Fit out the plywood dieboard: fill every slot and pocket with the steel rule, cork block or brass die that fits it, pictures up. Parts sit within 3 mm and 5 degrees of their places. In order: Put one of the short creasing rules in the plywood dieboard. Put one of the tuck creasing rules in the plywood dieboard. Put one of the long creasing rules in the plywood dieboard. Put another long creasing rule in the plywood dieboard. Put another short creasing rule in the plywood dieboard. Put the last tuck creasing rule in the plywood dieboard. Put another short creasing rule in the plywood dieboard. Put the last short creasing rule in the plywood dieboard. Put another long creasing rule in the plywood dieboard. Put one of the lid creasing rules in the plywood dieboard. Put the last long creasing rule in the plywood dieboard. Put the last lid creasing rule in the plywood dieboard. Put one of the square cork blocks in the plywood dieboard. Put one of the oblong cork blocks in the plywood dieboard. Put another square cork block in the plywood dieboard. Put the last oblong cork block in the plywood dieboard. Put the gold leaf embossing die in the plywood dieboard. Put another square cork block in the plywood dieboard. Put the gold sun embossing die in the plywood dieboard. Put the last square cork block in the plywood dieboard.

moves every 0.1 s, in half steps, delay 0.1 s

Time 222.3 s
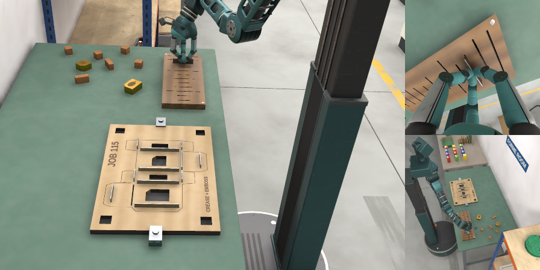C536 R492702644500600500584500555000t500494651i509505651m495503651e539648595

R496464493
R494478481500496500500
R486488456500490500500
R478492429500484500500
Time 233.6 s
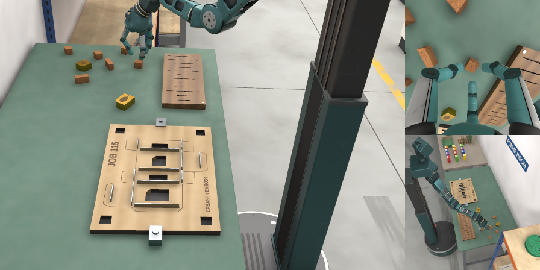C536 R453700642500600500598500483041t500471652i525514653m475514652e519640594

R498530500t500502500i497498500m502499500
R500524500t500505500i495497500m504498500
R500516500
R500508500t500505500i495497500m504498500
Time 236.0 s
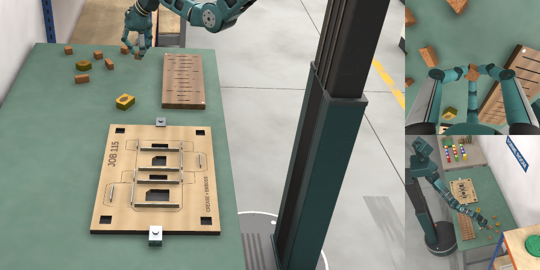C536 R453697642500600500598500482024t500482651i518510652m480511652e519640594

R502462500i484493493m516493493e500460500
R502472500i484493493m516493493e500472500
Ri484494493m516493493
Ri484494493m516493493
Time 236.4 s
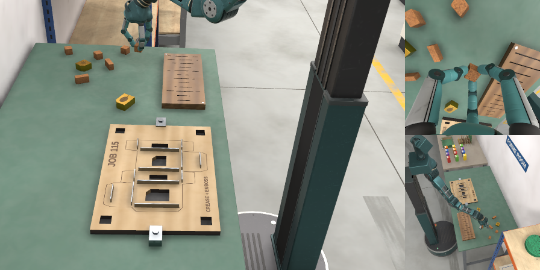C536 R453690642499600500598501482024t500482651i518510652m481511652e519632594

Ri484494493m516493493
Ri484494493m516493493
Ri484494493m516493493
R500498498i484494493m516493493
R501500494500498500500i484494493m516493493
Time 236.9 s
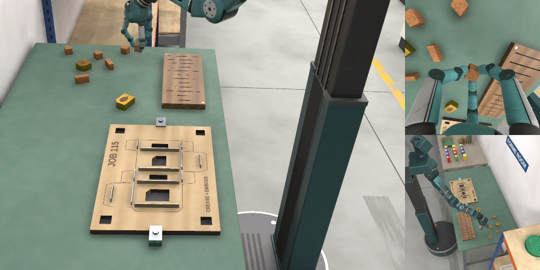C536 R453690642500600500598501482024t500482651i518510652m481511652e519632594

R504500481500494500500i484494492m516494492
R509500457500486500500i484494492m516494492
R516502433500478498500i484494492m516494492
R525504407500470500500i484495493m516494493
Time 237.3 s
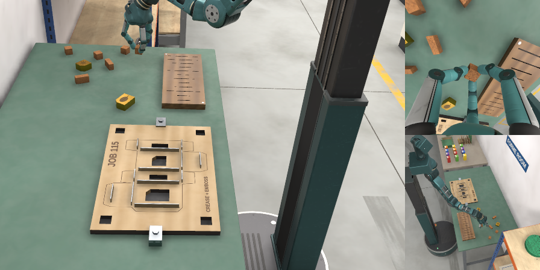C536 R455691634500600500600500491024t500482651i518510652m481511652e522636589

R533502390500464500500i484495493m516494493
R540502383500460500500i484495493m516494493
R542502382498458498500i484495493m516494493
R548504381498456498500i484495493m516494493
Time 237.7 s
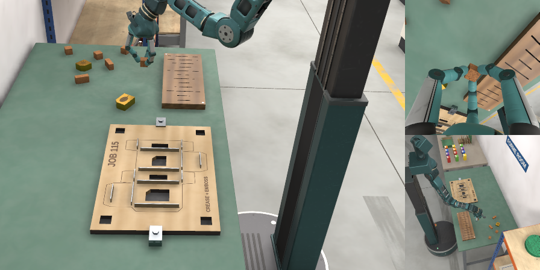C536 R463691610499600501598500520024t500482651i518510652m481511652e533645576

R552504384500454498500i484495493m516494493
R557506385500452500500i484495493m516494493
R559504387498450500500t500506497i484495493m516494493
R563504388498446498500i484495493m516494493
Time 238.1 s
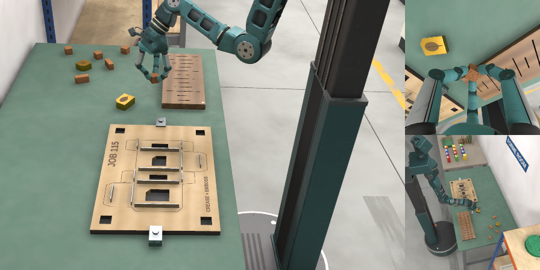C536 R474692585499600501585500552024t500482651i518510652m481511652e547650564

R566504391498444498500i484495493m516494493
R569504395498442498500i484495493m516494493
R572506400498442498500i484495493m516495493
R573508404500438498500i484495493m516495493
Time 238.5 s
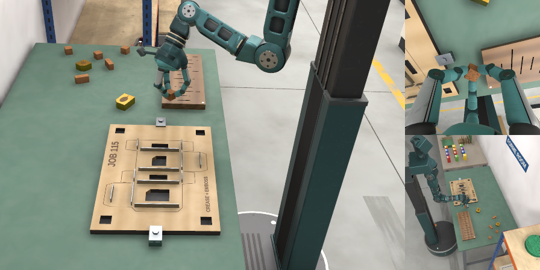C536 R487692566499600501561500579024t500481651i518510652m481511652e557651559

R574508408498436498500i484495493m516495493
R570510417498436498500t500506498i483495493m516495493
R564514429498440498500i483496493m516495493
R552514446498450498500i483496493m516495493
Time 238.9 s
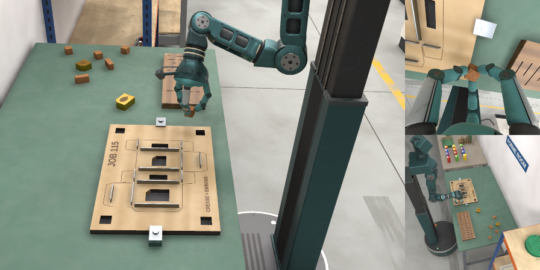C536 R504695545499600501514500599024t500481651i518510652m481511652e572650557

R537514461498464498500i483496492m516495493
R520510477500478500500i483496492m516495493
R510506490500490500500i483496492m516495493
R503502497i483496493m516495493
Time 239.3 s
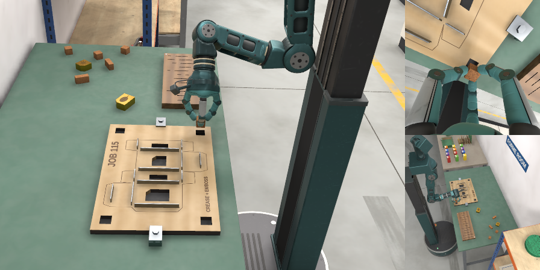C536 R510697540499600500495500600024t500481652i518510652m481511652e575649558

R502502500498500498500i483496493m516495493
R500500500i483496493m516495493
Ri483496493m516495493
R498502500i483496493m516495493
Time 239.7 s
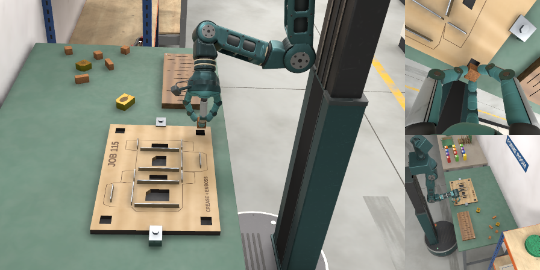C536 R510697540500600499495501600024t500481652i518510652m481511652e575649558

R498514502502500502500i483496493m516495493
R498524502i483496493m516495493
R500528500502500502500i483496493m516495493
R500524500i483496493m516495493
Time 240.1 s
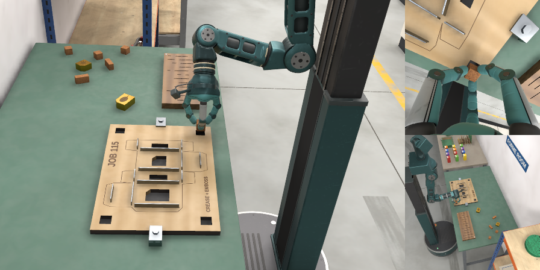C536 R510701540499600501495499600024t500481652i518510652m481511652e575649558

R502522500i483496493m516495493
R500518500i483496493m516495493
R500516500t500505498i483496493m516495493
R500510500i483496493m517495493
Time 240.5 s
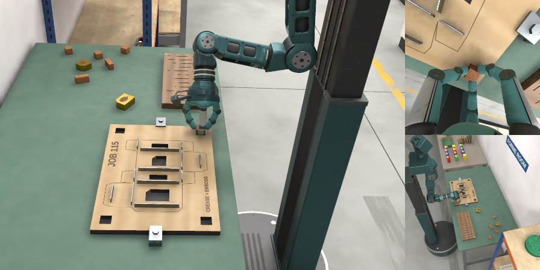C536 R510705540499600501495499600024t500481652i518510652m481511652e576649558

R500506500i483496493m517495493
Ri483496493m516495493
Ri483496493m516495493
Ri483496493m517495493
Rt500503499i489497496m511497496
Rt500501500i497499499m503499499
R500498500t500499500i501500500m499500500
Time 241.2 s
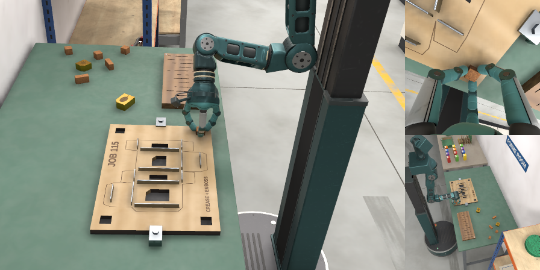C536 R510706540499600501495499600025t500481652i518510653m480511652e576649558

Rt500499500i501501500m499501500
Rt500498500i501501500m499501500
Rt500497500i502501500m498501500
Rt500494500i505503500m496502500
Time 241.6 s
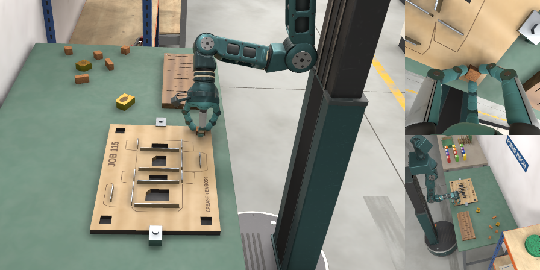C536 R510706540499600501495499600029t500479652i520512653m478513653e576649558

Rt500494500
Ri503502500m498501500
Rm501500500
hold
Rm501500500
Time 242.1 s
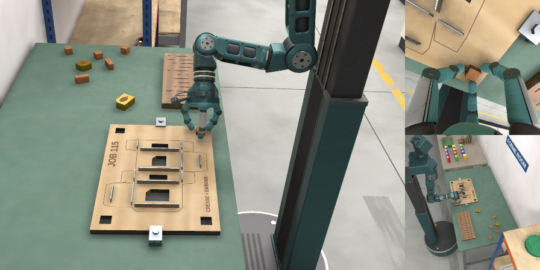C536 R510706540499600501495499600039t500473652i524514653m476514652e576649558

R500496500
R500486500
R500476500
R500462500498500498500
R500454500
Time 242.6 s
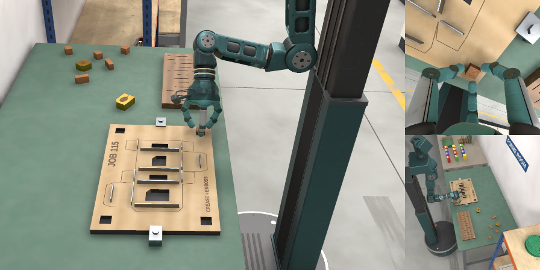C536 R510702540499600501495499600039t500473652i524514653m476514652e575649558

R498456500
R500466500
R500482500
hold
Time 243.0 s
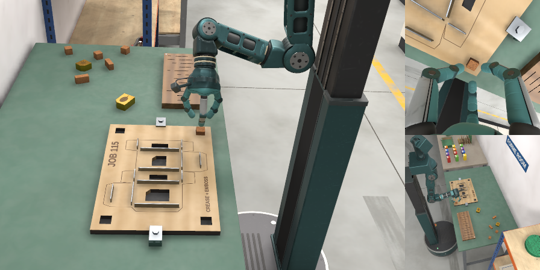C536 R510694540499600500495500600039t500473652i524514653m476514652e574649558

hold
hold
B502500495
B505500484
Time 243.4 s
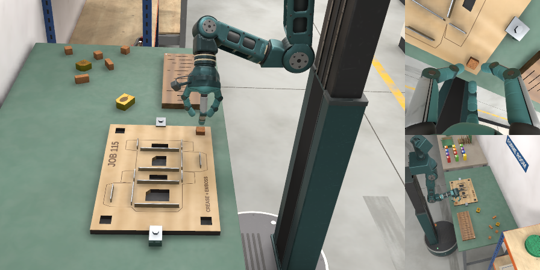C536 R510693540499600500495500600039t500473652i524514653m476514652e574649558

B510500470
B515499456
R497502503 B519499443
R497502503500502498500 B522499434
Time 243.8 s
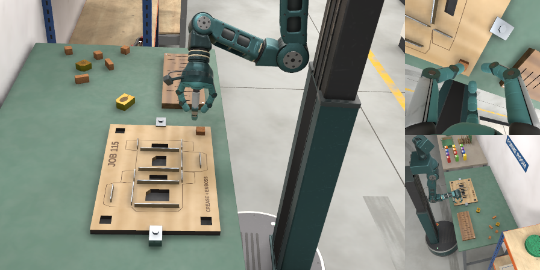C536 R502693549499600500507500600039t500473652i524514653m476514652e568649559

B524498429
B526498425
B526498425
B525498428
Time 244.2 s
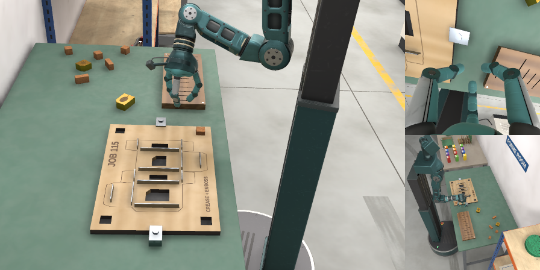C536 R491694566500600500530500595039t500473652i524514653m476514652e557649562

B523498433
B520499442
B516499453
B512499465
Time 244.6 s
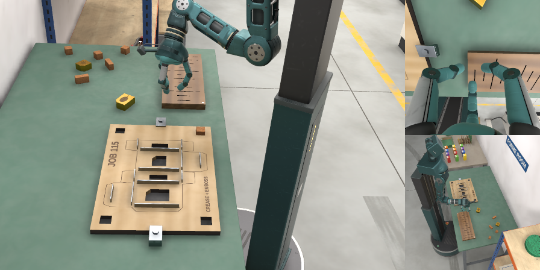C536 R485694582500600500546500589039t500473652i524514653m476514652e549649566

B507500478
R502498498 B503500494
B503500508
B507500523
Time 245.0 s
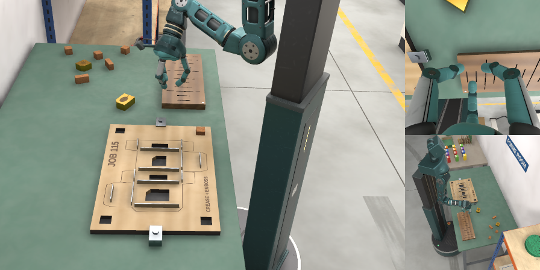C536 R484694585500600500549500587039t500473652i524514653m476514652e548649567

B513500538
R496502501500498500500 B518500551
B521501562
R496502499 B523501570
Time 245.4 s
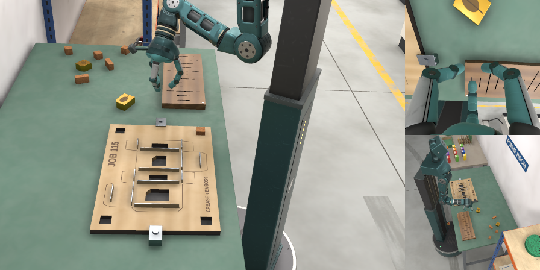C536 R477693580500600500538500592039t500473652i524514653m476514652e543649569

B525502575
B526502577
B526502577
B524502572
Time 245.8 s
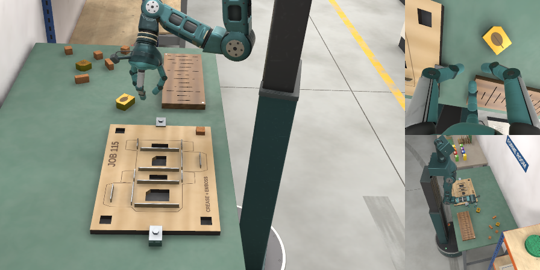C536 R466694567500600500517500599039t500473652i524514653m476514652e533649571

B522501565
B519501555
B515501544
B511500531
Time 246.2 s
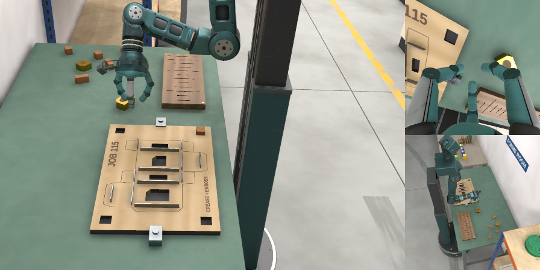C536 R458694555500600500499500600039t500473652i524514653m476514652e524649571

B506500515
R502498502
hold
hold
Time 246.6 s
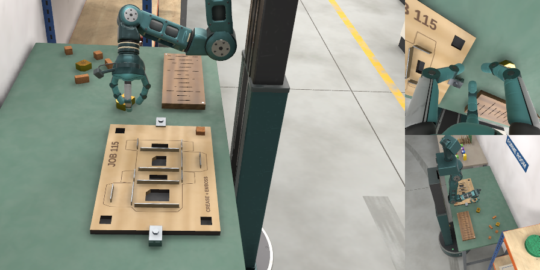C536 R457693552500600500495500600039t500473652i524514653m476514652e521649570

R500500502
hold
hold
hold
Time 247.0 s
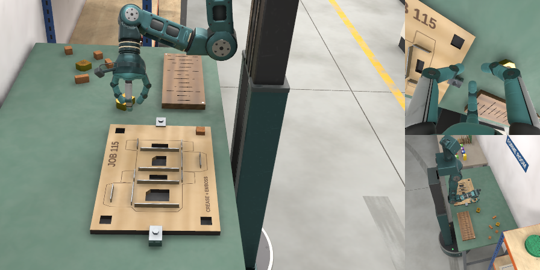C536 R457693552500600500495500600039t500473652i524514653m476514652e521649570

R500500500
hold
hold
R497500505500504500500t500496500i503501499m497502500
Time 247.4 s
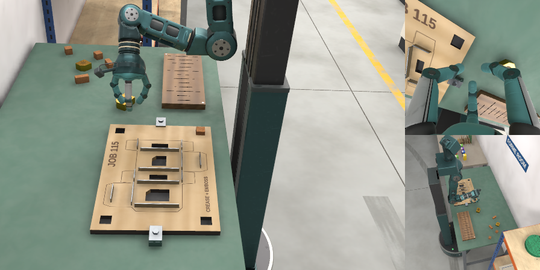C536 R457693552500600500495500600039t500473652i524514653m476514652e521649570

R491500514500510500500t500490500i507504499m492505500
R480500537500524500500t500488501i510506500m490506500
R467500563500538500500t500491500
R454500590500550500500t500496500
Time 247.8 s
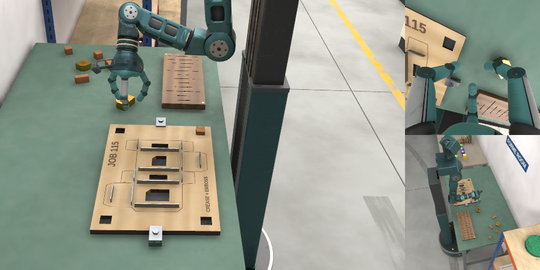C536 R453694559500600499511501599059t500461653i533519653m467519653e519650568

R444500609502558500500
R441500622502560500500
R440500628502558500500
R442500629502552500500
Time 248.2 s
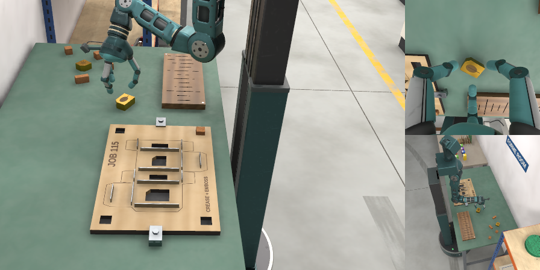C536 R441694584500600499552501586063t500460652i534520653m466520653e507651570

R447500630502546502500
R450502634502542502500
R452506634502538500500
R455510629502534500500
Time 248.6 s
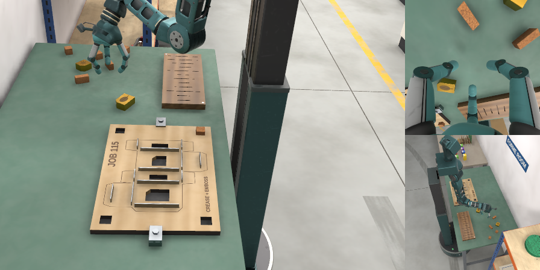C536 R431694608500600499574500568063t500460652i535520653m466520653e496650578

R461512621502528502500
R470514599502522502500
R479514574502516502500
R489512543502510500500
